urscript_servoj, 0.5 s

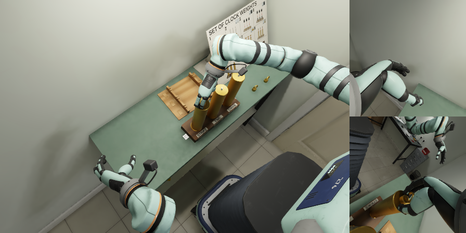R joints 68 29 -45 83 120 -97 -15, 480 1 242, 0 -1 -100, -21 98 -1, 26, tips 13 20 104, 20 59 106, 5 59 105. L joints 9 59 9 135 59 -93 134, 469 350 322, 63 -44 -64, -58 -82 0, 66, tips 13 0 105, 20 -79 106, 5 -79 105. Torso joints 282. Base. Camera 265 337 866, 34 -31 -89, -65 -76 2
servoj([1.1883, 0.5104, -0.7812, 1.4492, 2.0968, -1.6878, -0.2639]) # right
rq_move(173) # right
set_thumb([0.013, 0.020, 0.104]) # right
set_index([0.020, 0.059, 0.106]) # right
set_middle([0.005, 0.059, 0.105]) # right
servoj([0.1485, 1.0305, 0.1623, 2.3566, 1.0328, -1.6191, 2.3467]) # left
rq_move(45) # left
set_thumb([0.013, 0.000, 0.105]) # left
set_index([0.020, -0.079, 0.106]) # left
set_middle([0.005, -0.079, 0.105]) # left
set_torso([0.282])
set_base([0.000, 0.000, 0.0000])

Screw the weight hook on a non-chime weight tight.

servoj([1.4135, 0.2866, -0.8799, 0.9175, 2.6729, -2.3675, -0.8347]) # right
rq_move(218) # right
set_thumb([0.013, 0.028, 0.104]) # right
set_index([0.020, 0.052, 0.105]) # right
set_middle([0.005, 0.051, 0.105]) # right
servoj([0.1504, 1.0323, 0.1625, 2.3608, 1.0359, -1.6245, 2.3517]) # left
rq_move(46) # left
set_thumb([0.012, 0.000, 0.105]) # left
set_base([0.000, 0.000, -0.0001])
